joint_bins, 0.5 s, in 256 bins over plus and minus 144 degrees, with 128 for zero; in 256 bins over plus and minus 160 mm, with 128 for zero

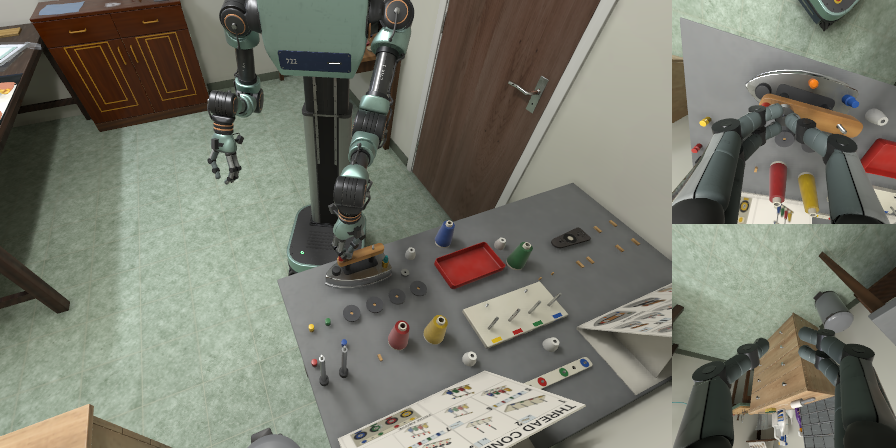R joints -15 8 138 0 -100 -64, 389 -279 189, 39 -11 -91, 36 93 5, 32, tips 0 -25 145, 12 24 147, -12 24 147. L joints 40 -9 61 -7 -101 -44, 609 160 147, 0 0 -100, -66 75 0, 2, tips 0 10 145, 12 -9 146, -12 -10 147. Torso joints 824. Base. Camera 1189 199 942, -65 -8 -76, -12 99 0

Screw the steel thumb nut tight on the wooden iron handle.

128 128 128 128 128 128 65 128 128 128 128 128 128 128 128 128 128 128 128 128 128 73 20 128 128 128 128 128 128 128 128 128 128 128 128 128
